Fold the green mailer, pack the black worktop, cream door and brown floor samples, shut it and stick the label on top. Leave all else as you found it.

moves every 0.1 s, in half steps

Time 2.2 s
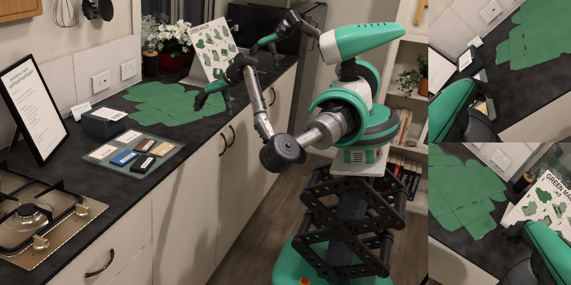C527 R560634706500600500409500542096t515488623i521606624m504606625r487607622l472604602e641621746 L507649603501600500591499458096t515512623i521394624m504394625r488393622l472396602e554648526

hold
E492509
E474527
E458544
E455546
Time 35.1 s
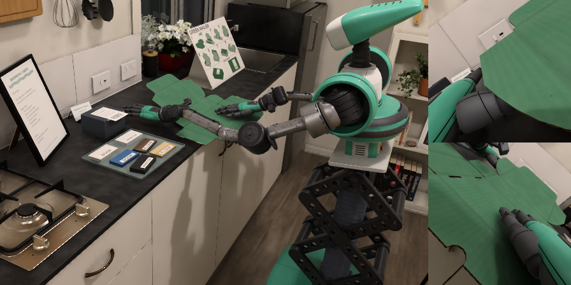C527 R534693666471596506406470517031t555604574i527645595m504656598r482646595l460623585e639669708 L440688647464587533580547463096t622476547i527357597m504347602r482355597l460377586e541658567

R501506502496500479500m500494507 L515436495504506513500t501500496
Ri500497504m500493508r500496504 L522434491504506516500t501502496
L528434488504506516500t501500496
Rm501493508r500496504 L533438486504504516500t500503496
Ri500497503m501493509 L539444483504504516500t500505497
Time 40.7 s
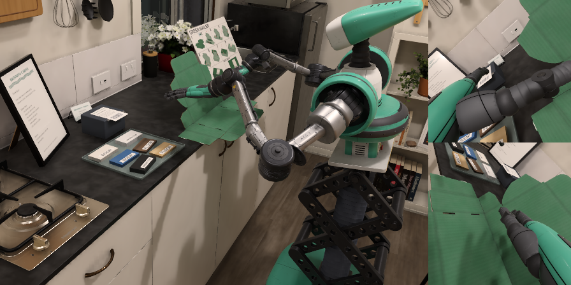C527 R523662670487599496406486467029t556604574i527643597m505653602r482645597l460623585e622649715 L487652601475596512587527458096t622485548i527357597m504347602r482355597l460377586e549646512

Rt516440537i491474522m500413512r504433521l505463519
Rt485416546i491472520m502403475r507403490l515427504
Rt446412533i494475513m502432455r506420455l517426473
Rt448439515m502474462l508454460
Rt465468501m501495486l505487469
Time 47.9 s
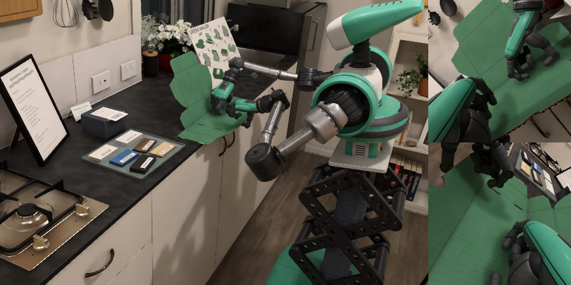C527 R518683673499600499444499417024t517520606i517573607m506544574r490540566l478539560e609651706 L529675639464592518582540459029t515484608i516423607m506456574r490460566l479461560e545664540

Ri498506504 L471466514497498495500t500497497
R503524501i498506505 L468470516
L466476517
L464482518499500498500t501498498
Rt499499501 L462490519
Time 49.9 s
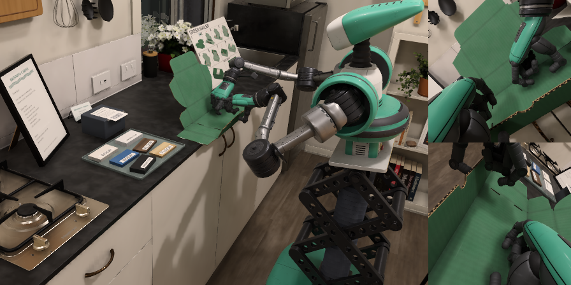C527 R518683673498600499444498417024t517519607i516574607m506544574r490540566l478539560e609651706 L527672641466593517583538459028t516483606i516423607m506456574r490460566l479461560e544662543

L498502501
Rt502498500
hold
Rt502498500
Rt502499500
Rt503499500 L496502502
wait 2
Ri498508504
L497498499t500502501i500498501
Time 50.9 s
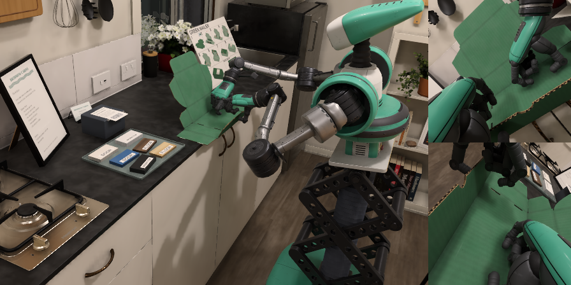C527 R518683673498600499444498417026t519518606i516574607m506544574r490540566l478539560e609651706 L527672641466593516583538459028t516483606i516423607m506456574r490460566l479461560e544662543

Rt501500500 L496474496t499508509i499492509
L491446491t499511514i499487517
Rt498501501i499501502 L474430484498508496500t497516515i499484515
Rt497503500i500496500m500500498r500500497l501500498 L452432475495516494500t498517510i500487509
Rt497504500i501495499m500500497 L429454466490524489500t502517503i501486500
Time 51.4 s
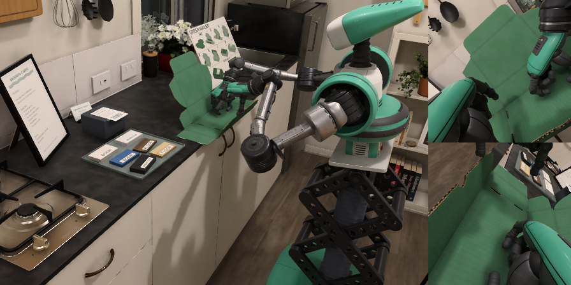C527 R518683673499600499444499417024t518519606i516574607m506544573r490540565l479539559e609651706 L520658636470594516581534452059t513504625i515402626m506456574r490460566l479461560e541657540

Rm500500497r500500497l501501497 L417480463488528488500t502512499
Rm500500497r500500497l501501497 L410494462487532487500
Ri500500501m500500497r500500497 L408496463487534487500
Rt499501500i499501501m500500497r500500497l500500498 L406496464488534488500
Rt499501501i499502502r500501498 L408498463488532488500
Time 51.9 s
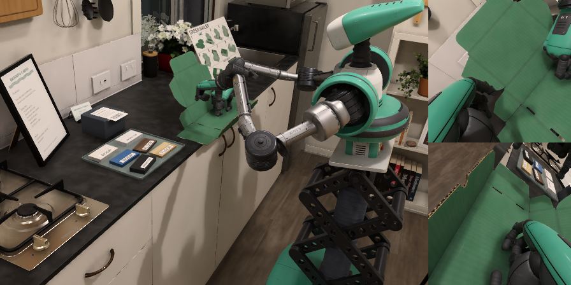C527 R518683673500600500444500417020t517521605i517570605m506544569r490540561l479540555e609651706 L501656627484598511568519429072t515512623i516395623m506456574r490460566l479461560e540648528

Rt499500501m501500500r500501500l500500501 L408498463487532487500
Ri499503502m500500502r500501501 L408500463487534487500
R497522499t499499501r500500502l500500502 L408506468487534487500
Rm499500503r500500502l500500502 L411516473488532488500
Rm500500502r500500502 L428540495491524491500
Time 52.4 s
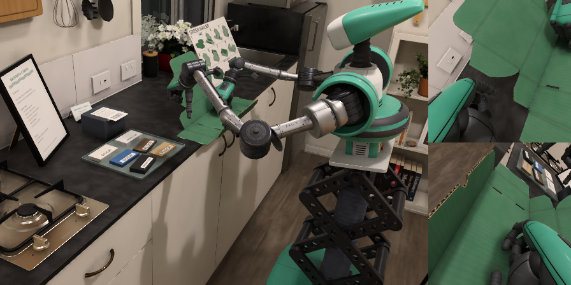C527 R518683673499600500444500417021t517521605i517570605m506544571r490541563l478540557e609651706 L476657618499600502543502410072t515512623i516395623m506456574r490460566l479461560e536642535

Rm500500502r500500502 L453566517496514496500
Rl501500501 L486574529
Ri499504502m500500501 L515568530498500501500
L541546520e512520479
Rm500500501r500500501 L558526505
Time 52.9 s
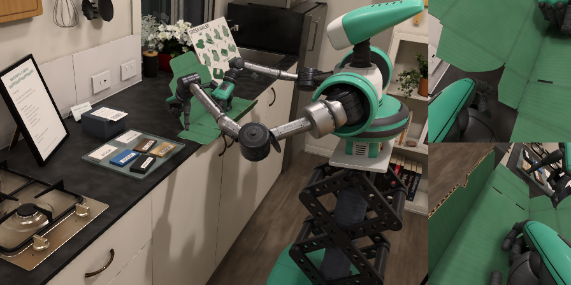C527 R518683673500600500444500417021t517521605i517570605m506544572r490541564l479540558e609651706 L477671623500600500539500408072t515512623i516395623m506456574r490460566l479461560e536647539

L563512491
Rl500499501 L564508489
L561502501
L557494516
L548494534
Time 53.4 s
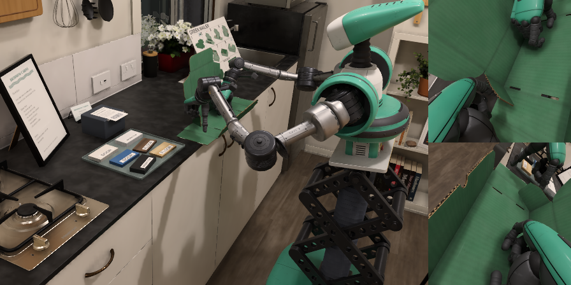C527 R518683673500600501444500417021t517521605i517570605m506544573r490541565l479539559e609651706 L495671624500600500540501408072t515512623i515395623m506456574r490460566l479461560e540649530

L539500548
L526508556
L511514559
L497518553i502500500
L487520542i502502500
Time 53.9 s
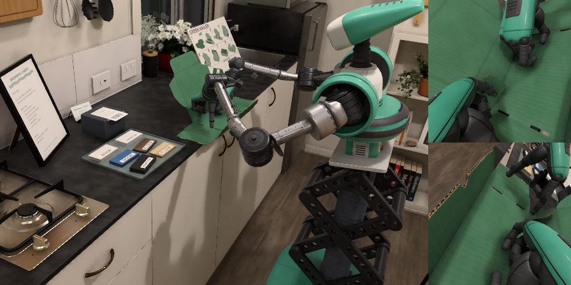C527 R518683673500600501444500417021t517521605i517570605m506544573r490541565l479539559e609651706 L500674637500600500539500408071t515512623i516397624m506456574r490460566l479461560e538651539

L487514524i501503501
L492508511i500503501
Li500503501
Li500503501
Li499503501
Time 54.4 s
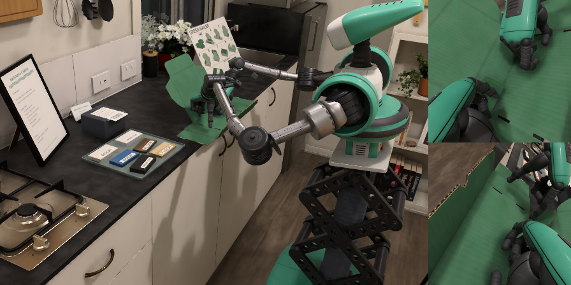C527 R518683673500600501444500417021t517521605i517570605m506544573r490541565l479539559e609651706 L499675639500600500539500408068t515512623i516402626m506456574r490460566l479461560e538652542

Li499503501
hold
L496504500
hold
hold
L496502500i500499499
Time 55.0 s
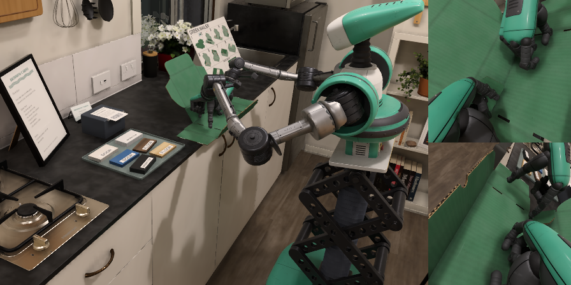C527 R518683673500600501444500417021t517521605i517570605m506544573r490541565l479539559e609651706 L499675639500600500539500408067t515513623i516405626m506456574r490460566l479461560e538652542

hold
Li499498499
L502494495i499498500
L512480483i499499500
L513458476i500499500
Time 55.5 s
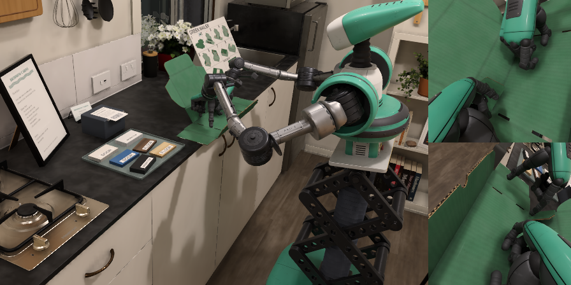C527 R518683673500600500444500417021t517521605i517570605m506544573r490541565l479539559e609651706 L500674638500600500539500408067t515513623i515404626m506456574r490460566l479461560e538651540

L505436475
L505426469499506498500i500493499
L509434455499516498500i500491498
L514456444500526500500
L518480437500534500500e514484446
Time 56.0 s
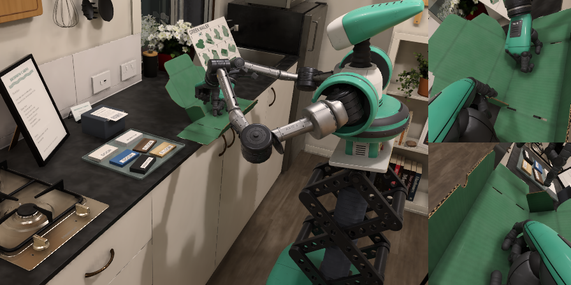C527 R518683673500600500444500417021t517521605i517570605m506544573r490541565l479539559e609651706 L504657627499600500530501405071t515513623i515397625m506456574r490460566l479461560e537645533

L522498436499538498500i500497499
L523502435499538498500
L525504434499538498500
L525506434499538498500
L532518433499534498500
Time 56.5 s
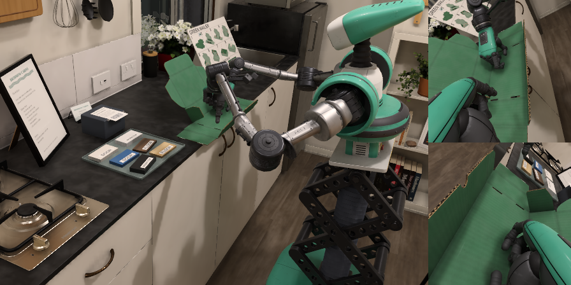C527 R518683673500600500444500417021t517521605i517570605m506544573r490541565l479539559e609650706 L510656611499600501500501400072t515512623i515395624m506456574r490460566l479461560e543643519

L540534436497524499500
L540550449497516499500
L525562470
L499562494
L473554513
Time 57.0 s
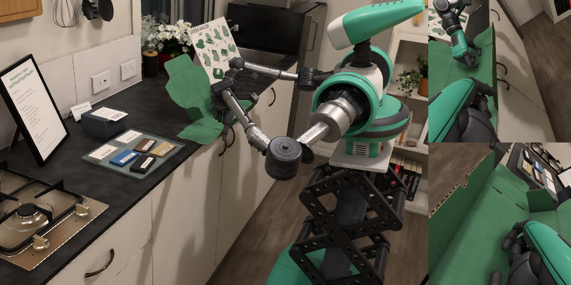C527 R518683673499600501444500417021t517521605i517570605m506544573r490541565l479539559e609650706 L519667599499600500484500401072t515512623i515395624m506456574r490460566l479461560e552642506

L454546529
R496528502 L443544544494498496500i497498499
L448538557i497498499
R493534504 L466530566i503499500
Rt501499501 L485496568
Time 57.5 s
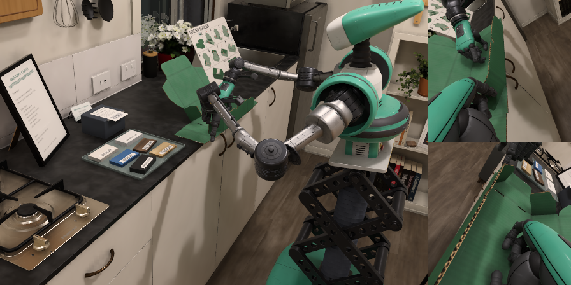C527 R518683673500600500444500417021t517521605i517572605m506544573r490541565l479539559e609651706 L508673609501600502484502401071t515512623i515396624m506456574r490460566l479461560e546649519

L509492563
L523502556
R501520502 L531512549i501494498
L538518537
R501522502 L538518523i501494498
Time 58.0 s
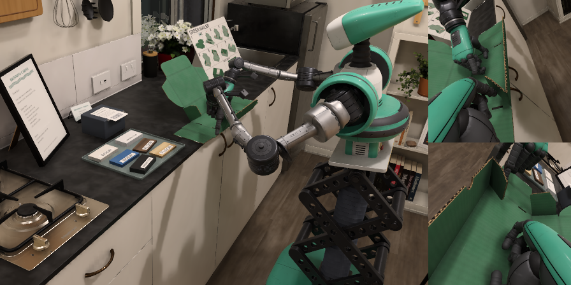C527 R518683673499600500444500417021t517521605i517572605m506544573r490541565l479539559e609651706 L515673622500600500484500401072t515512623i515395624m506456574r490460566l479461560e542652528

L528514511
L513508505
hold
R501524502 Li501500500
Li501501500
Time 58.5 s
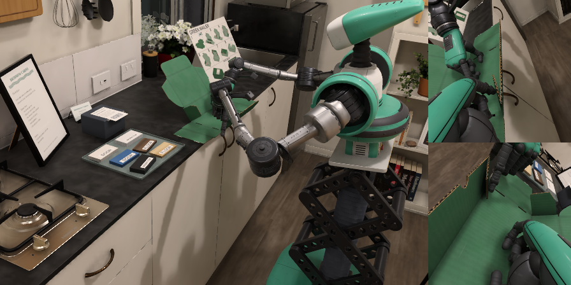C527 R518683673499600500444500417021t517521605i517572605m506544573r490541565l479539559e609651706 L519675624500600500484500401074t515512623i515391623m506456574r490460566l479461560e543653528

hold
Li501501501
L492498502i501502501
L479484502
L468464503
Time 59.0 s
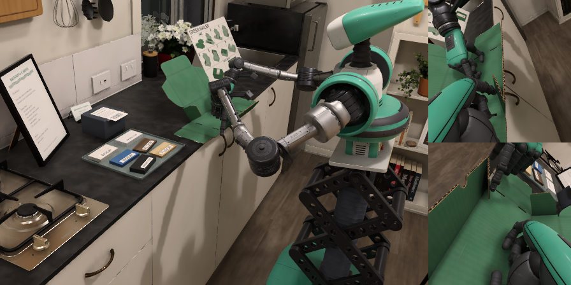C527 R518683673499600500444500417021t517521605i517572605m506544573r490541565l479539559e609651706 L517674624500600500484500401073t515512623i516393623m506456574r490460566l479461560e542653528

L468440498i500502501e478472515
L476426496500496500500
L483426497503486501500i499500500
L492440506505476502500
L500464513507470501500
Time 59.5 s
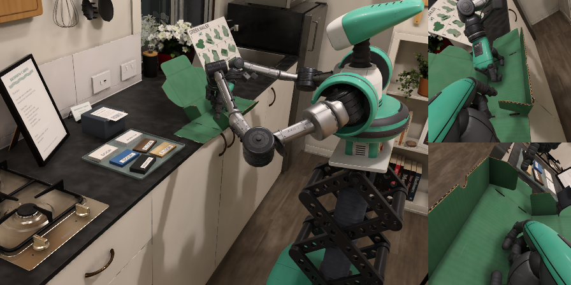C527 R518683673499600500444500417021t517521605i517572605m506544573r490541565l479539559e609651706 L512657623499600502493502400072t515512623i515395624m506456574r490460566l479461560e538646531

L506482517508466503500
L507490519508464503500
L508492521508464503500
L508492521508464503500
L508492521508464503500
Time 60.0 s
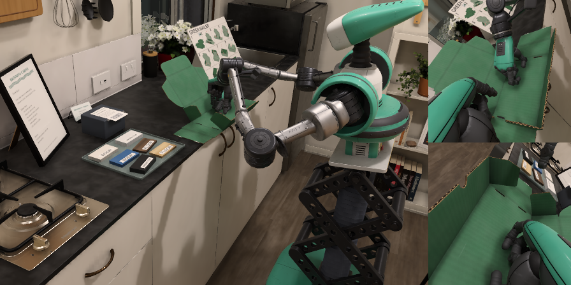C527 R518683673499600500444500417021t517521605i517572605m506544573r490541565l479539559e609651706 L514653628495600508525509404072t515512623i515396624m506456574r490460566l479461560e539646529

L508492521508464503500
L508492521507464501500
L506492521507462501500
L506492521508462503500
L509490522508464503500
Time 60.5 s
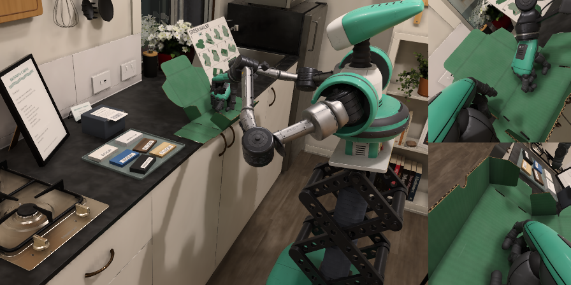C527 R518683673499600500444500417021t517521605i517572605m506544573r490541565l479539559e609651706 L517650633490599512555516418072t515512623i515396624m506456574r490460566l479461560e538647533

L509492522506464504500
L509498522506464504500
L512506523506464504500
L514518524505464506500e494506541
L517526525505466506500
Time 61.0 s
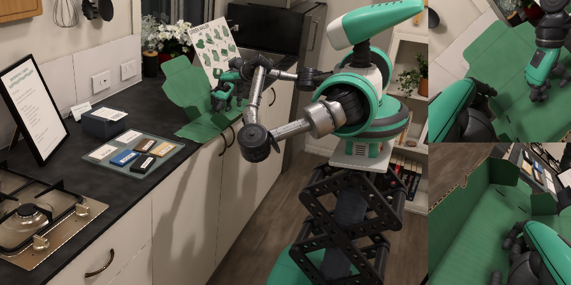C527 R518683673499600500444500417021t517521605i517572605m506544573r490541565l479539559e609651706 L519650638483598514576522439071t515512623i515396624m506456574r490460566l479461560e536649543

L515526522505470506500
L512522516503476505500
L505512511
hold
L496502502500500500500
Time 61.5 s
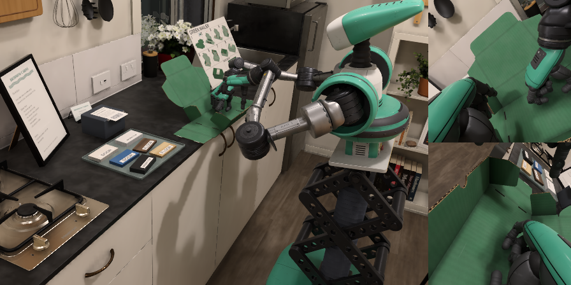C527 R518683673499600500444500417021t517521605i517572605m506544573r490541565l479539559e609651706 L523654642475596513586528456071t515512623i515396624m506456574r490460566l479461560e536651550

hold
hold
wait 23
L494528501499502498500
L492554502498504496500
L491568500497504495500
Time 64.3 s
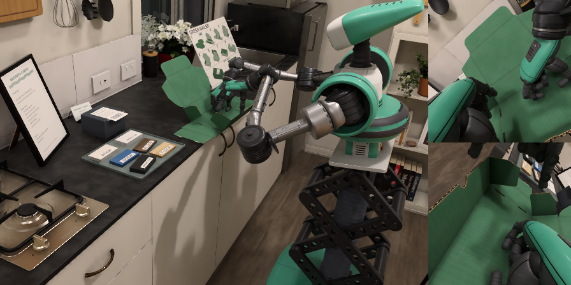C527 R518683673499600500444500417021t517521605i517572605m506544573r490541565l479539559e609651706 L522660642476596513585527455071t515512623i515396624m506456574r490460566l479461560e537653548

L491564500496506493500
L487554504493504486500
L482540509488502479500
L479530512484500472500e493492526
L478526513482500469500
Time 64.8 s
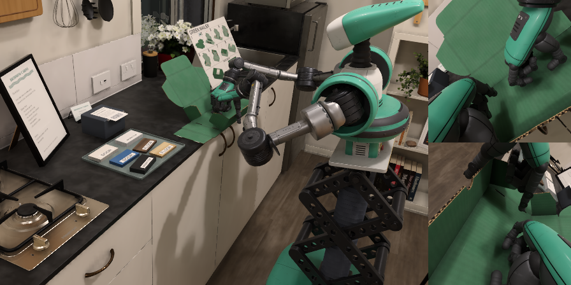C527 R518683673499600500444500417021t517521605i517572605m506544573r490541565l479539559e609651706 L519673643494600503587506451073t515514622i515396624m506456574r490460566l479461560e539655548

L475522512481500467500t500498501
L475518512481500467500
L475510512482500469500
L478504513482500469500t500497501
L483498511486500471500
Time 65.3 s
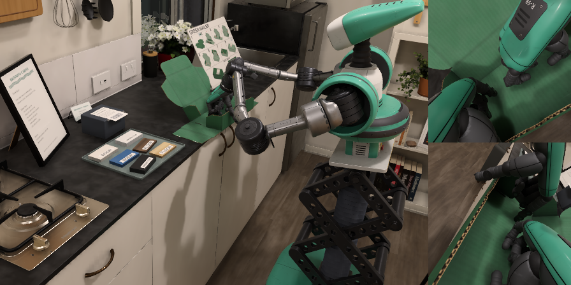C527 R518683673499600500444500417021t516521605i517572605m506544573r490541565l479539559e609651706 L516675646523596487584473452075t515515622i515396624m506456574r490460566l479461560e537652560

L488494508488500477500t500495502
L491496504491500487500t500494502
Lt500494502
Lt500493502
Li501498499
Lt500494502
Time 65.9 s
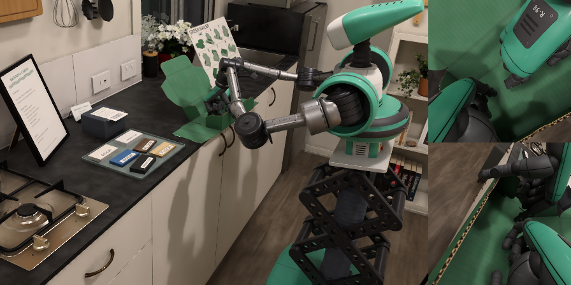C527 R518683673499600500444500417021t516521605i517572605m506544573r490541565l479539559e609651706 L515674646531593482581464453071t515512623i515396624m506456574r490460566l479461560e536649565

L495508503
L495514503i501496499
L496518502t500493502
Lt500491502i501495498
L494520501t500492502i501495498
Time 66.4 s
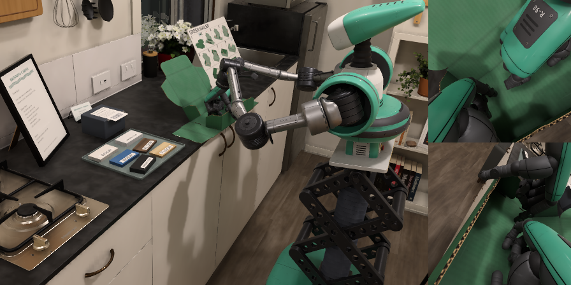C527 R518683673499600500444500417021t516521605i517572605m506544573r490541565l479539559e609651706 L515674646530594483581466453070t515512623i515397625m506456574r490460566l479461560e536650564

R501526502 L494520501t500493502i501494498
L496520500
Lt501494502i502492497
hold
Li501493497
Li502492497
L495522503t500494501i501491497
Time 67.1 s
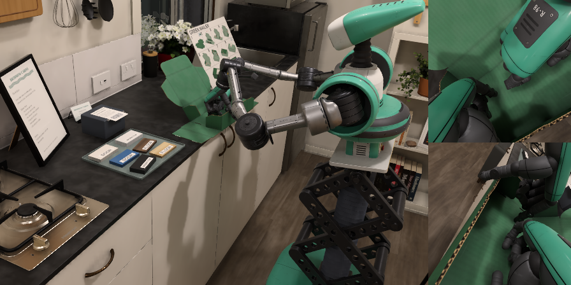C527 R518683673499600500444500417021t515521605i517572605m506544573r490541565l479539559e609651706 L515674646529594483582466453071t515512623i515397624m506456574r490460566l479461560e536650564

Lt500495501
Lt500496500
L494522501i502490496
hold
R495502503499500498500 Lt501498501
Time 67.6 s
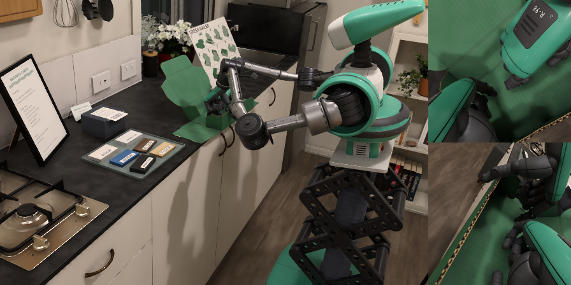C527 R518683673499600500444500417021t515521605i517572605m506544573r490541565l479539559e609651706 L515674646529594484582467453067t515509623i515397624m506456574r490460566l479461560e536650564

R499488507t503494509i498506510 Li502489496
R504468512t501485516i498520518m500500501r500500501
R509446518500502500500t500473517i499526516l500500501 Li503488496
R507430523502506499500t500473509i501523508 Lt500498500i502489496
R509436545501518497500i501511501
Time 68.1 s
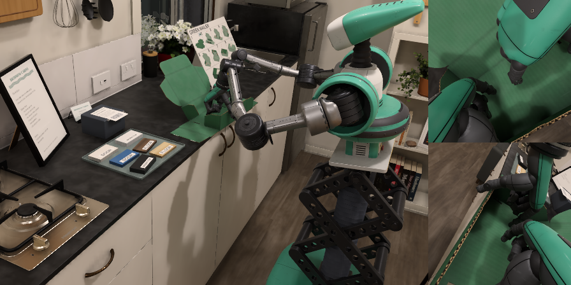C527 R520672676499600501442500418061t517496625i515600625m506544574r490541566l479539560e610647708 L515674646529594484582467453070t516509623i516392623m506456574r490460566l479461560e536650564

R511454564499530498500t498492498i500505499 Li502493497
R513470576499538498500
R514478578500540500500 Lt500499501i501494498
R512480579500538500500 Li501495498
R511480577500538500500
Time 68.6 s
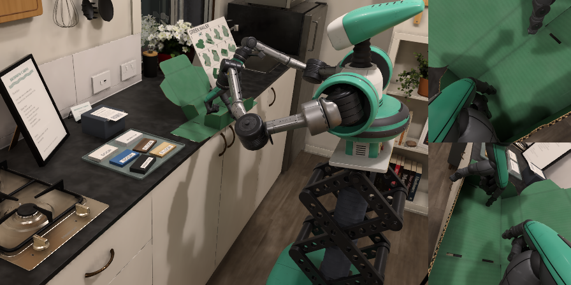C527 R524663692500600501422500438071t515488623i515604624m506544574r490541566l479539560e619644716 L515674646528595484582467453070t515509623i516391623m506456574r490460566l479461560e536650564

R511478577499540498500e537482524 Li501497498
R513480576499540498500e536480522 Lt500498500i501498499
R513480576500538500500 L497520499
R512486574500536500500 Li501498499
R499512561502532499500 L499522498
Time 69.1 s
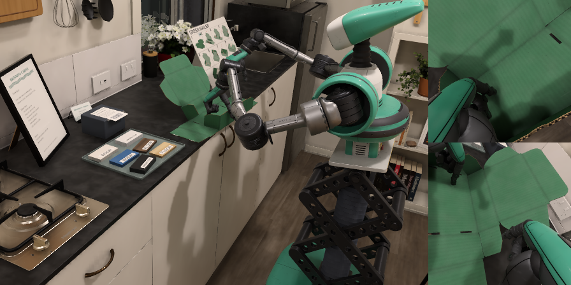C527 R528657712500600500405500469071t515488623i515604624m506544574r490541566l479539560e628640721 L515675647529594484582467453070t515509623i515393623m506456574r490460566l479461560e536650564

R481542543502526499500 Li501498499
R470566511500516500500 Lt501499500
R471572483500506500500 Li501499499
R494558461
R518532446
